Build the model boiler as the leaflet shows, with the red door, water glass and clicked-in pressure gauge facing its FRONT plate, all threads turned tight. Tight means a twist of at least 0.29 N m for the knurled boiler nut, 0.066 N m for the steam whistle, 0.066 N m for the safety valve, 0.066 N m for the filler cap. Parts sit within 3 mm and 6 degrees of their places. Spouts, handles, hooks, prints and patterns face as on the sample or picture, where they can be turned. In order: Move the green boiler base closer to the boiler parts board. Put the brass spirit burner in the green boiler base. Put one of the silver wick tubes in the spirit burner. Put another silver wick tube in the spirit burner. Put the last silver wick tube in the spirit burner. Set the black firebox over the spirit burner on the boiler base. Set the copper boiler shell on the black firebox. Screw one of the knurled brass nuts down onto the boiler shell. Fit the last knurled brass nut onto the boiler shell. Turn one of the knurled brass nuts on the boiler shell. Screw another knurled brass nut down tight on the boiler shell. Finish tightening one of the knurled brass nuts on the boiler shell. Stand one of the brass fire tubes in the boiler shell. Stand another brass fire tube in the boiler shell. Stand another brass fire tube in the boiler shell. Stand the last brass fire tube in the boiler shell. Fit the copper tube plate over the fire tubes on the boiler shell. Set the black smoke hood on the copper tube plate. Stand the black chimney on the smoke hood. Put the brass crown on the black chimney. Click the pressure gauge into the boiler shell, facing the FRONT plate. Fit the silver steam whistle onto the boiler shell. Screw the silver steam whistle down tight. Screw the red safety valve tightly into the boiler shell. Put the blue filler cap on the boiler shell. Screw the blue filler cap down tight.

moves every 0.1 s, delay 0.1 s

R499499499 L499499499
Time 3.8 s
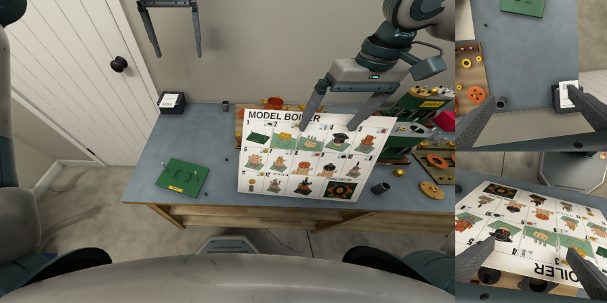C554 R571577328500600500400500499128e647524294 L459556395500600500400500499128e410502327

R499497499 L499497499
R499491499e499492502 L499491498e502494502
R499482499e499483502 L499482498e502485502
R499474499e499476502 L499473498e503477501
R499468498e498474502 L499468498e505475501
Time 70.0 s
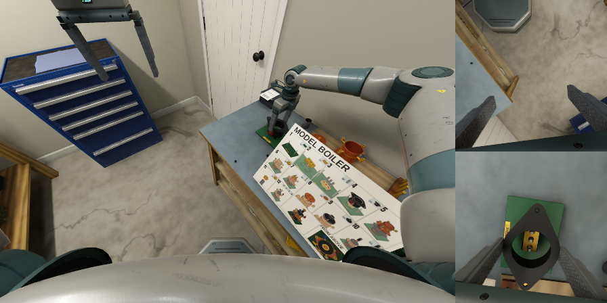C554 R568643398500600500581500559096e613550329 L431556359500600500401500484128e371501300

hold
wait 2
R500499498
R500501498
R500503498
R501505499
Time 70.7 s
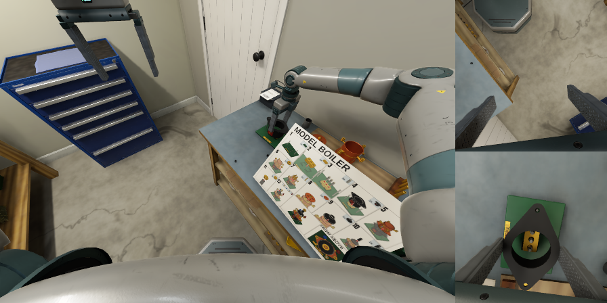C554 R568644398500600500581500559096e613551329 L431556359500600500401500484128e371501300

R500509499
R500513498
R500512498
R500507499
hold
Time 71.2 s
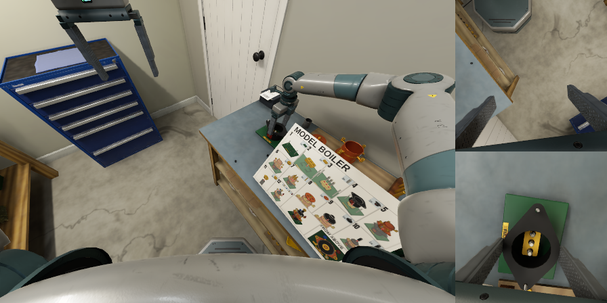C554 R568649398500600500581500559096e613554329 L431556359500600500401500484128e371501300

R500499499
hold
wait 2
R500500498500500500519
hold
hold
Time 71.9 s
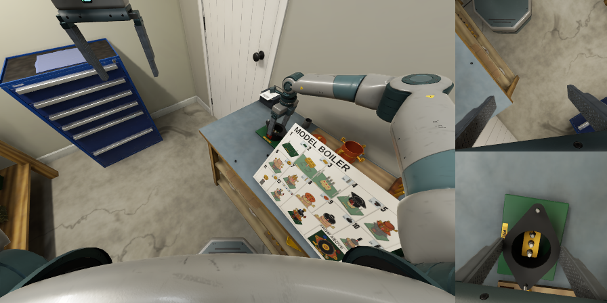C554 R568650398500600500581500559098e612555330 L431556359500600500401500484128e371501300

R501499499
hold
hold
R500499499
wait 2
R500489498
R502478498500499500500
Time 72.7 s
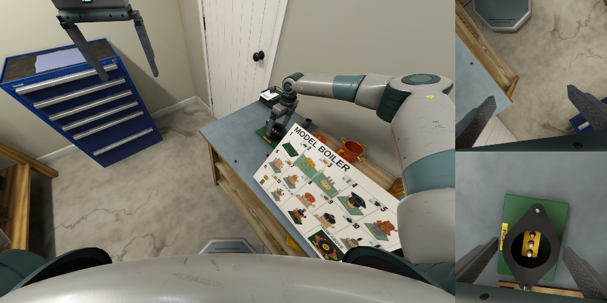C554 R568650398500600500581500559115e612555330 L431556359500600500401500484128e371501300

R508466496500495500500
R516461492500489500497
R529464486500480500500
R542470481500472500500
R555478477500465500500
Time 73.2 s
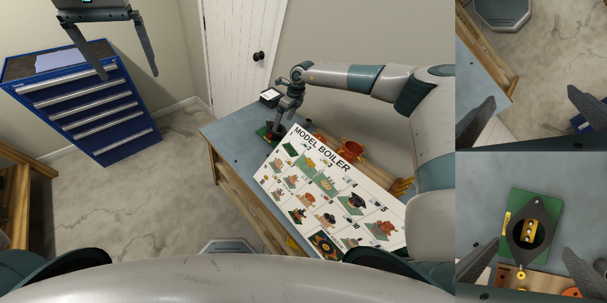C554 R573637396500600500573500569112e619547326 L431556359500600500401500484128e371501300

R563482474500460500497e542491466
R567490471499457500500
R567497471499455499500
R568503470499454499500
R569505470500454500496
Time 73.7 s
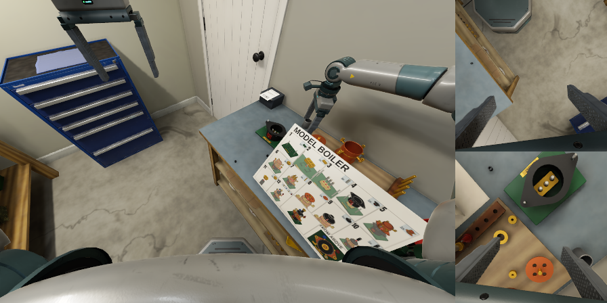C554 R601631384500600501518500598109e639545309 L431556359500600500401500484128e370501301

R570505470500453500500
R569506470500453500500e526504462
R569505470500453499500
R567505471500455499497
R558504475500461499500
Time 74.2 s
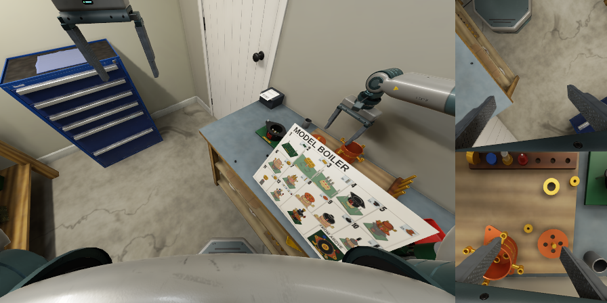C554 R630633373499600500453499588105e653547290 L431556359500600500401500484128e370502301

R546505480500469499500
R529508487500479499500
R515511492500488499500
R505508496
hold
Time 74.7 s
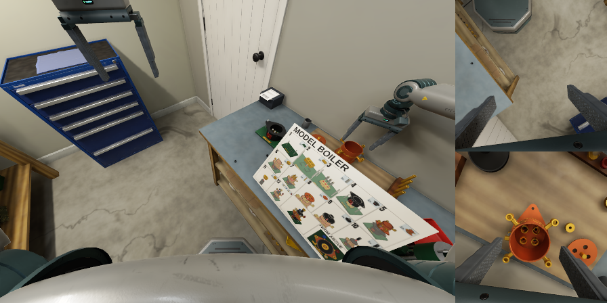C554 R652637363499600500415499553102e658550280 L431556360500600500401500484128e370502301

hold
hold
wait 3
R498498499
hold
hold
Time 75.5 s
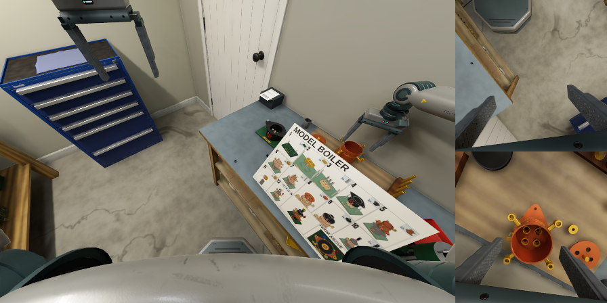C554 R653638363500600500415500552102e659550280 L431556359500600500401500484128e370501301

hold
R499507499
R499515500500499500500
R499520500
R499518500
R499511499
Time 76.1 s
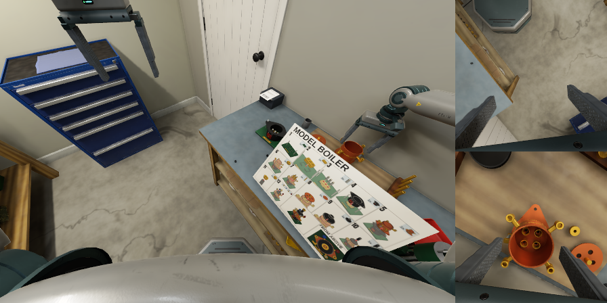C554 R653643363500600500414500551102e658551281 L431556359500600500401500484128e370501301

hold
hold
R499499498500500500495
hold
R499499499500500500495
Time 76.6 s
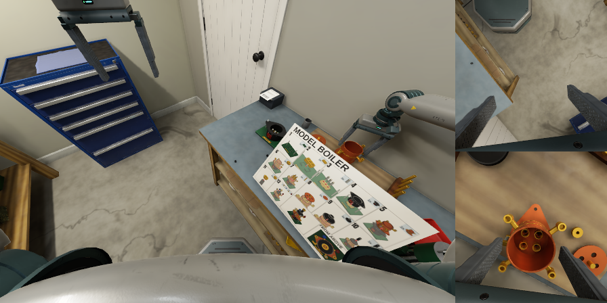C554 R653646363500600500414500551097e658553282 L431556359500600500401500484128e370501301

hold
R499498499500500500495
hold
R500498499500500500495
hold
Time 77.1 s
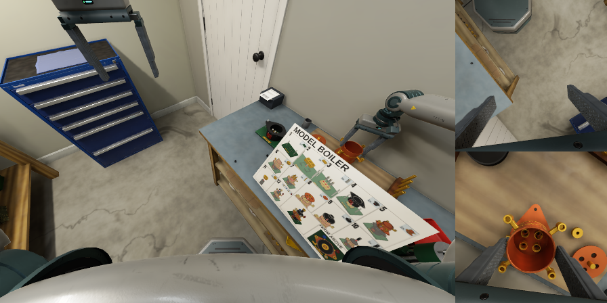C554 R652646363500600500414500551087e658553282 L431556359500600500401500484128e370501301

R499498499500500500495
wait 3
R499488499
R497478500500502500500e500490501
R489464504501507500500
R478457508501513499500
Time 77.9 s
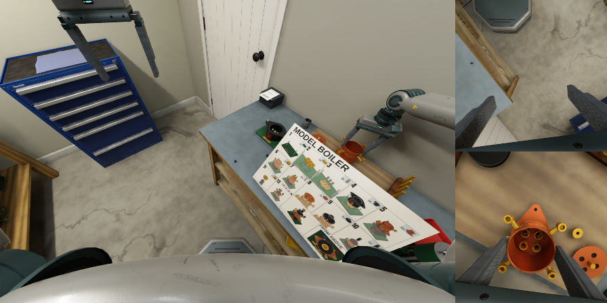C554 R652645362500600499414500551084e658552281 L431556359500600500401500484128e370501300

R463455513501523499500
R450461519500531500500
R440467525500538501500
R434471527500542501500e477488539
R432471527501544500500e474485540
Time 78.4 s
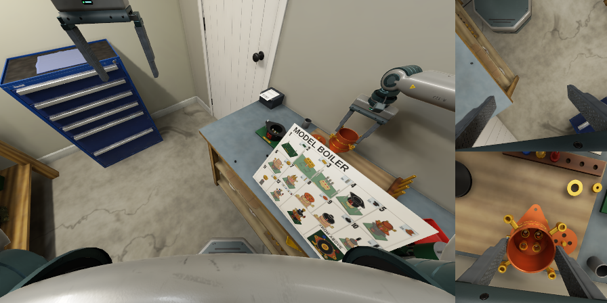C554 R636629370500600499441500580084e654546288 L431556359500600500401500484128e370502301

R431469526501544500500e470483542
R432471525501544500500e467484542
R431473526501544500500
R433481526500544500500
R434489526500543500500
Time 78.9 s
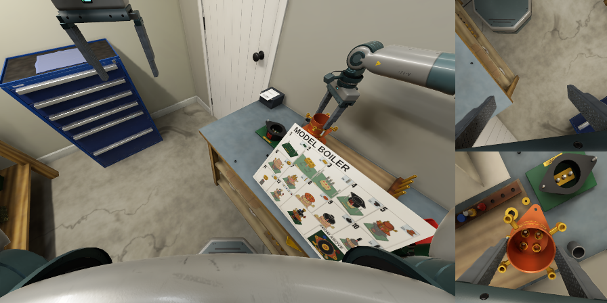C554 R605617382500600500507500600084e641539305 L431556359500600500401500484128e370501300

R434501525500543500500
R435509525501543500500
R442512522501538500500e454505535
R454512517501530500500e460505528
R471512510501520500500e472506519
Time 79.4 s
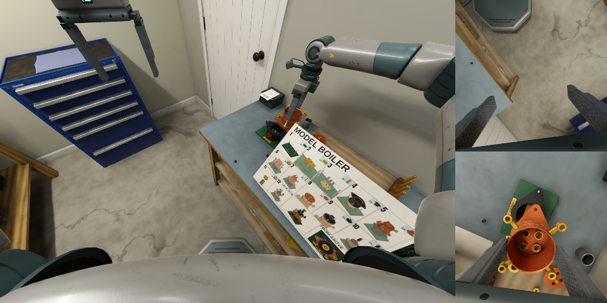C554 R576620394500600500568500573084e622539323 L431556359500600500401500484128e371501300

R485513505500511500500e482510512
R495508501e490509507
Re494505504
R500496498501500500500
hold
